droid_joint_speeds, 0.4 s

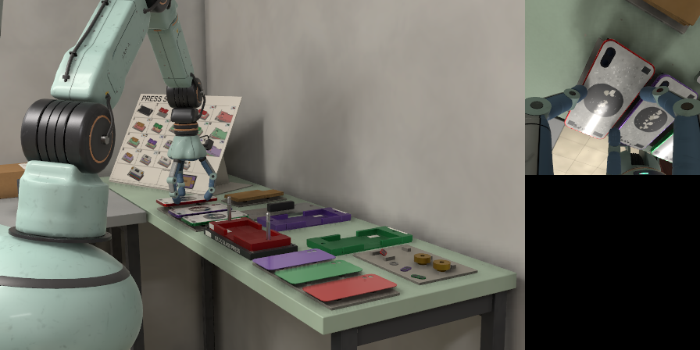R joints -25 29 98 -6 44 142, 444 216 42, 0 0 -100, -39 -92 0, 76, tips 0 -45 147, 38 26 147, -38 26 147. Torso joints 206. Base. Camera -693 -953 374, 76 62 -17, 63 -78 -2

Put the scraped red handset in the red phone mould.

[-0.01, -0.12, -0.04, 0.01, 0.16, -0.01, 0.57, 0.000, 0.000, 0.000, 0.000, 0.000, 0.000, 0.000, 0.000, 0.000, 0.000, 0.000, 0.000, 0.000]
